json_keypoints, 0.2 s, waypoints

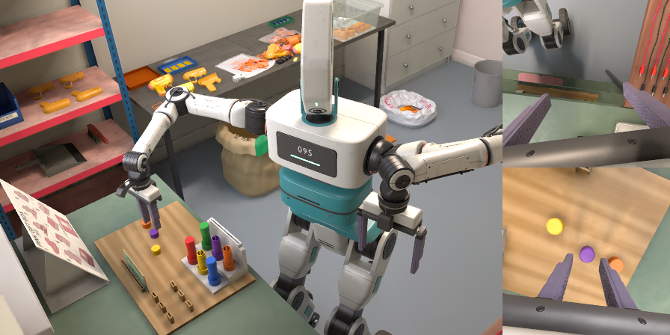R 392 -474 73, 0 0 -100, -8 -100 0, 46. L 289 333 285, 0 0 -100, 0 100 0, 128. Base. Camera 1161 690 1259, -60 -53 -60, -61 79 -9
{"right": {"points": [392.1, -474.3, 193.2, 394.2, -440.7, 73.3, 389.1, -507.0, 73.1]}, "left": {"points": [289.0, 332.6, 404.7, 289.0, 406.6, 284.6, 289.2, 258.6, 284.7]}, "base": [0.0, 0.0, 0.000]}

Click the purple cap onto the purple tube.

{"right": {"points": [392.1, -475.8, 176.0, 395.0, -442.7, 56.0, 389.9, -509.0, 56.0]}, "left": {"points": [289.2, 332.8, 404.3, 289.1, 406.8, 284.3, 289.3, 258.8, 284.4]}, "base": [-0.1, 0.0, 0.000]}
